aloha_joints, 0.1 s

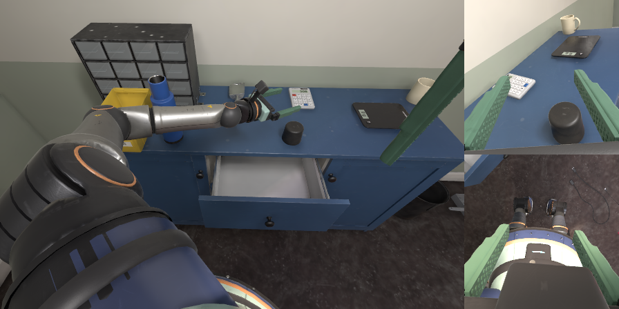R joints 141 12 -91 92 -40 97 -97, 284 4 1263, 0 0 -100, 0 -100 0, 80. L joints 29 63 -46 95 -23 -15 -98, 617 358 996, 97 -15 -18, -18 -97 -16, 80. Torso joints 388. Camera 93 56 1404, 44 47 -76, 73 -68 0
[0.512, 1.105, -0.795, 1.661, -0.405, -0.260, -1.708, 1.00, 2.455, 0.208, -1.589, 1.602, -0.697, 1.694, -1.699, 1.00, 0.388]

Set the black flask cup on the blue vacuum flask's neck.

[0.572, 1.013, -0.946, 1.618, -0.366, -0.473, -1.631, 1.00, 2.454, 0.208, -1.589, 1.602, -0.697, 1.694, -1.699, 1.00, 0.388]
